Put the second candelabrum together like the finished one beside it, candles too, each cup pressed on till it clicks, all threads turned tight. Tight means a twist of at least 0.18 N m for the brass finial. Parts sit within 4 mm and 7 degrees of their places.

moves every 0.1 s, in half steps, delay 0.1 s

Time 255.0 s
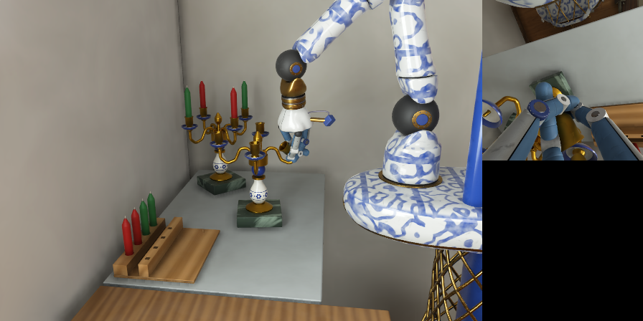C518 R534595527509598515423517438027t500515638i483516640m505474631e591483525

R473554458488432495500
R471556459488432495500
R470556460487430498500
R469556463487430498500
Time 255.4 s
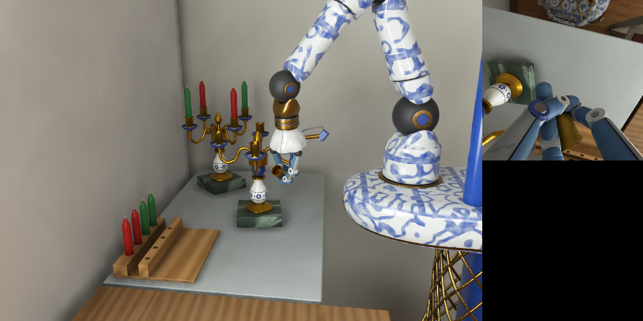C518 R528608518507599511464513408027t500516637i483516640m505474631e578487525

R466556466488432500500
R465558467490432499500
R465558467491430501500
R461558469489430502500
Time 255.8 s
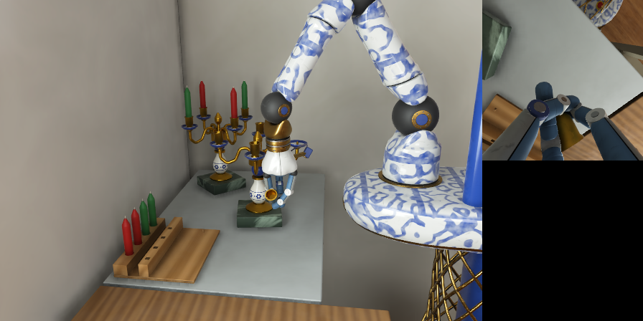C518 R520620511504600507513506401027t500516638i483516640m505474631e565494526

R460558470490430503500
R456562472492432502500
R452564473493434504500
R453564479493448504500
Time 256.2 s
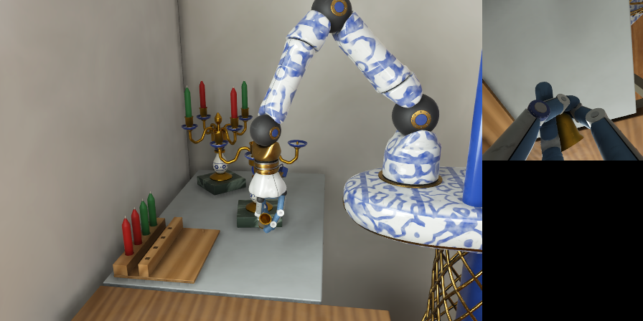C518 R511633504502600502558500419028t500516638i482516640m505474631e551504529

R459558485496470505500
R473538490499488503500
R489516497
Rt500515484i480463461m529506479
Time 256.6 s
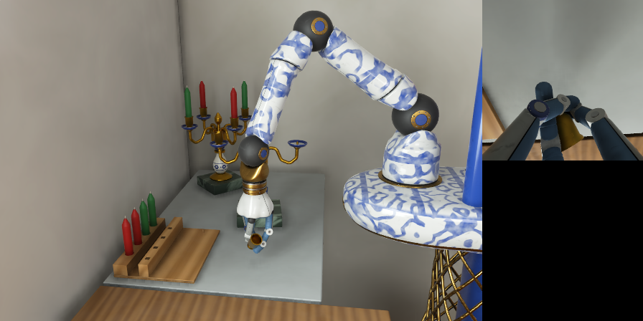C518 R505642502501600501569500428028t500516637i482516640m505474631e544512528

R499498503498500501500t500517481i478462456m531505474
Ri478462455m531505473
hold
Ri480463458m532505473
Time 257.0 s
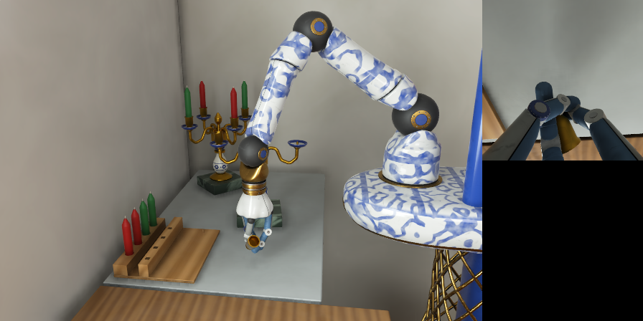C518 R505642502500600500569500428030t500517636i476510634m506475631e544512529

Rt500516483i486468466
Rt500474515i535503523m489527516
hold
Ri534503522
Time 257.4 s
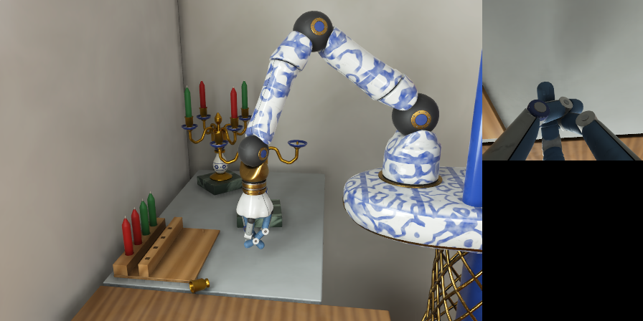C518 R505642502500600500569500428021t500511639i477502632m499479638e544512529

hold
hold
Rm505514502
hold
